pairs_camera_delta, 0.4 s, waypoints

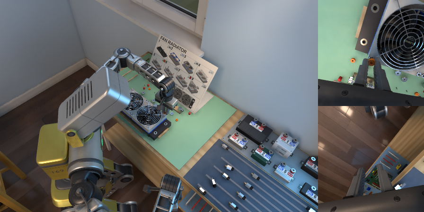R 39 395 993, 0 62 79, -8 -79 61, 27. L 36 29 1317, -1 61 79, -80 -48 36, 14. Base. Camera 1938, 0 -62 -79

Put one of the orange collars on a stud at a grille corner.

R: position x=+0 y=+1 z=-1 | L: position x=+0 y=+8 z=+10 rotation rx=+0.3 ry=+0.0 rz=-0.6 grip=-13 | base forward=+0 left=+0 turn_left=+0.0
